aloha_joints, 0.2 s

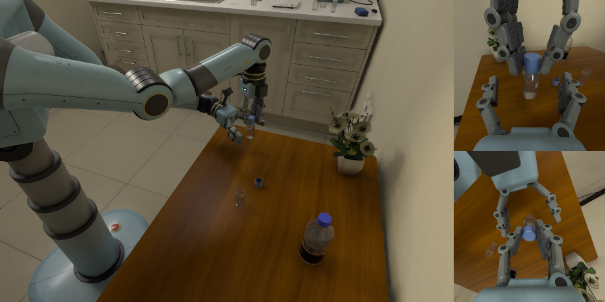R joints 59 -16 46 -9 -101 88, 634 -78 147, 0 1 -100, 97 23 0, 23. L joints 38 -12 39 -99 55 -104, 641 -89 102, 42 -90 -14, -91 -42 0, 104. Torso joints 383. Camera 281 -690 617, 30 70 -65, 91 -40 -1
[0.672, -0.206, 0.677, -1.722, 0.956, -1.808, 1.00, 1.026, -0.280, 0.795, -0.155, -1.771, 1.543, 0.23, 0.383]

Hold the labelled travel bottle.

[0.672, -0.206, 0.677, -1.722, 0.956, -1.809, 1.00, 1.024, -0.279, 0.798, -0.154, -1.771, 1.543, 0.00, 0.383]
